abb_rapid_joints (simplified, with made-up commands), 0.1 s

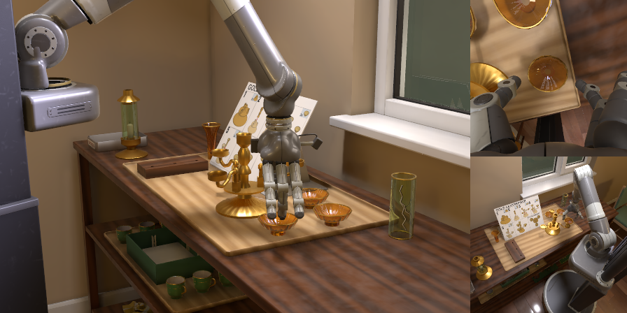R joints 28 54 -28 101 30 41 41, 414 -414 870, 0 0 -100, -67 -74 0, 108, tips 0 -67 176, 30 124 157, 0 65 178, -30 124 157. Torso joints 865. Base. Camera -715 -1387 1374, 69 68 -26, 70 -71 -1
MoveAbsJ [27.9,53.7,-27.6,101.5,30.0,41.0,41.2], v10, fine, tool0;
g_MoveTo 108.3;
Set_thumb [0.0,-67.0,176.2];
Set_index [30.3,124.4,157.2];
Set_middle [0.0,64.6,178.3];
Set_ring [-30.3,124.2,157.4];
Set_torso [864.7];
Set_base [0.0,0.0,0.0];

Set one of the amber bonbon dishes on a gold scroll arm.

MoveAbsJ [28.3,55.7,-26.4,101.3,32.1,38.1,41.2], v100, fine, tool0;
g_MoveTo 105.3;
Set_thumb [0.0,-64.0,176.2];
Set_index [30.3,124.4,157.6];
Set_middle [0.0,61.6,178.3];
Set_ring [-30.3,124.5,157.1];
